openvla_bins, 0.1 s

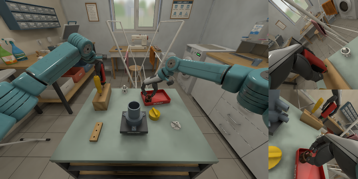R 89 28 582, 0 82 57, -91 -24 35, 24, tips 15 27 124, 24 66 125, 7 66 125. L -203 -88 583, 0 79 61, 6 61 -79, 64, tips 15 -7 125, 24 -86 126, 6 -86 125. Base. Head 0 35. Camera 1284, 0 -82 -57

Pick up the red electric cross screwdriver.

128 128 128 128 128 128 65 128 128 128 128 128 128 128 128 128 128 129 128 128 128 128 170 128 128 128 128 128 128 128 128 128 128 128 128 128 128
